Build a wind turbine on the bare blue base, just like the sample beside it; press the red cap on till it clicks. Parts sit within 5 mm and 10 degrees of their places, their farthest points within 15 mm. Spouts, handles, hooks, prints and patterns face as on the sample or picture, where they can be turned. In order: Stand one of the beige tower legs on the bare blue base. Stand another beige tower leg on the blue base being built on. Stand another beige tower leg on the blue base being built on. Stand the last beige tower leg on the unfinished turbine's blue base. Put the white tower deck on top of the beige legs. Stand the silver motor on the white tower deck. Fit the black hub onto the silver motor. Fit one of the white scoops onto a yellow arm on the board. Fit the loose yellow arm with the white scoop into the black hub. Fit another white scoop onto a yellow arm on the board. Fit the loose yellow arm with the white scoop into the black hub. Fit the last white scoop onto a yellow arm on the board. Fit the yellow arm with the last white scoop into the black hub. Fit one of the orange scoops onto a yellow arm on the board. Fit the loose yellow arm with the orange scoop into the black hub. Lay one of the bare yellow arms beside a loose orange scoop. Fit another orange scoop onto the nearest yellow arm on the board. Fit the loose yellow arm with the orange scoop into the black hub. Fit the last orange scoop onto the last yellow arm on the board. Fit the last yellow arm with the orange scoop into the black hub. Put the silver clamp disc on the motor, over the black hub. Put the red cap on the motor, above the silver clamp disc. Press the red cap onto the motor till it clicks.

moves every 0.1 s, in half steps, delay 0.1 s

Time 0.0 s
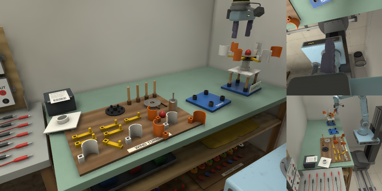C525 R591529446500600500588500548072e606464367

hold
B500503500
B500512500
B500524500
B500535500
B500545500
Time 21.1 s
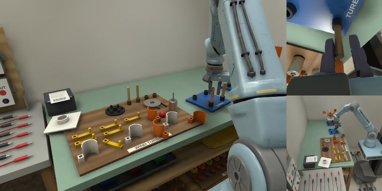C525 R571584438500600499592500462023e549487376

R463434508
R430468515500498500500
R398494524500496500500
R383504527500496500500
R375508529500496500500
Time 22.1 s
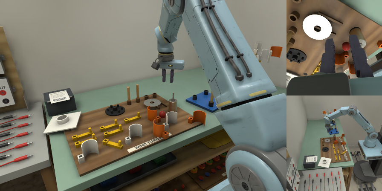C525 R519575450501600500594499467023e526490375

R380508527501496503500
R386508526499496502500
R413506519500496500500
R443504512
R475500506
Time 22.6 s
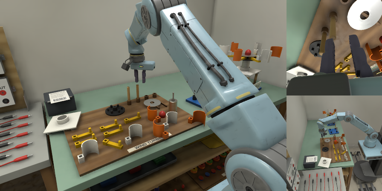C525 R490576456500600500595500470023e512502380

R492500502
hold
hold
R503508499
R504516498
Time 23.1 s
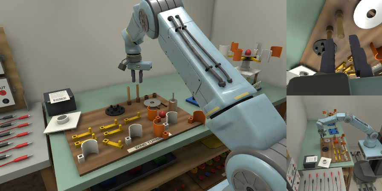C525 R488577456500600500595500470023e510504381

R504530498
R503540499
R503544499
R503544499
R501534498
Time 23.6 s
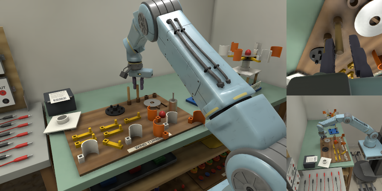C525 R489586456500600500595500470023e510506382

R500522500500498500500
R500510500
R500502500500500500484
hold
hold
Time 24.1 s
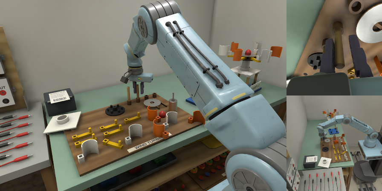C525 R489590456500600500596500471014e509508383

R500500500
hold
R500500500
R500498500
R500482500
R503462499
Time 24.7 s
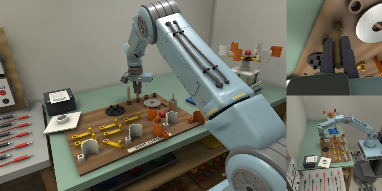C525 R489590456500600500596500471011e509507383

R517446503
R538442507500498500500
R574460510500496500500
R607484514500494500500
R622498519500494500500
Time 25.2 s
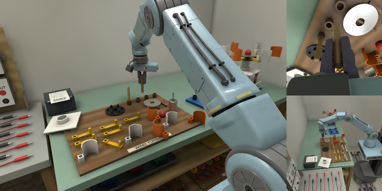C525 R498578457500600500596500472011e515501381

R627500519500494500500
R629498518500494500500
R631498520500494500500
R627500519500492500500
R627500519501492498500
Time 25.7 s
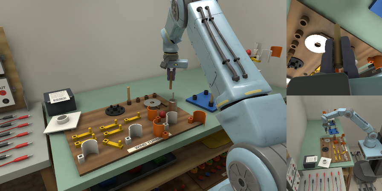C525 R533577462499600500598501478011e533499386

R628498517501494498500
R626498516500494500500
R614502516500494500500
R599510514500496500500
R564520511501498498500
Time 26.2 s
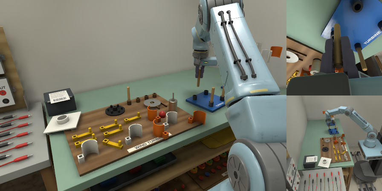C525 R567577467500600500599500485011e552503391

R529528506501498498500
R506520501
R503508499
hold
hold
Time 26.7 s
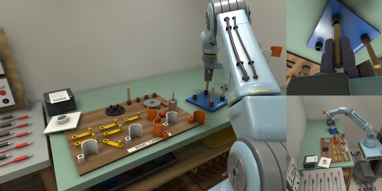C525 R576582469500600500599500486011e557506393

hold
R497504501
R497506501498500499500
R497508501
R500506500
R500506500
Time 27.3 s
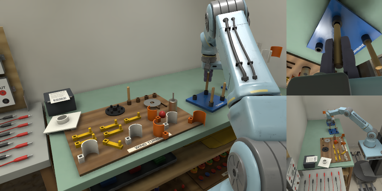C525 R575583469501600500599499486011e556507394

R500506500
R500506500
R500504500
R500508500
R500512500
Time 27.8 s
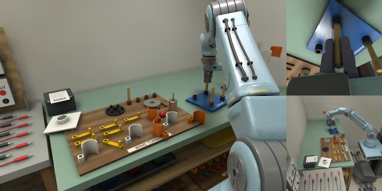C525 R575584469501600500599499486011e556508394

R500512500
R500514500
R500518500
R500520500
R500520500
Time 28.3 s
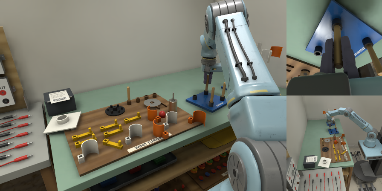C525 R575586469501600500599499486011e556508395

R500522500
R500522500
R500524500
R500524500
R500522500
